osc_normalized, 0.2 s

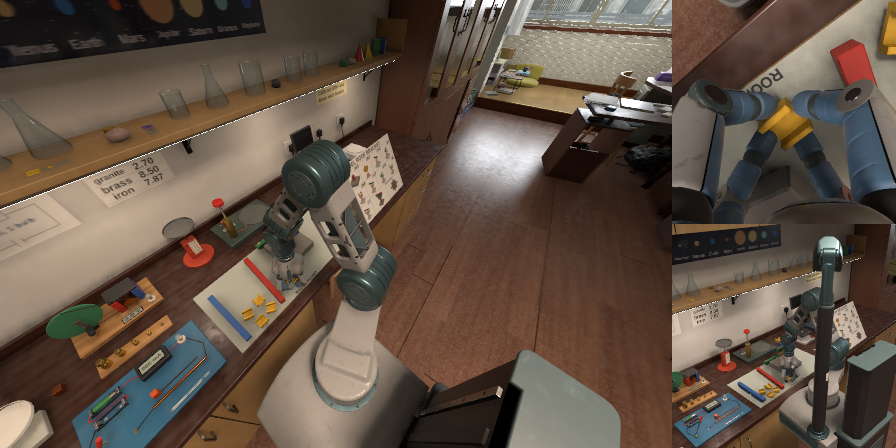R 395 -96 39, 0 0 -100, 97 25 0, 25, tips 0 -21 156, 23 0 157, 0 23 157, -21 0 157. Base. Camera -5 104 778, 47 -51 -72, -74 -68 0

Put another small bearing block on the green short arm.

[0.024, -0.006, 0.187, 0.000, -0.001, -0.035, 0.87, 0.000, 0.000, 0.000, 0.000, 0.000, 0.000, 0.000, 0.000, 0.000, 0.000, 0.000, 0.000, 0.000, 0.000, 0.000]
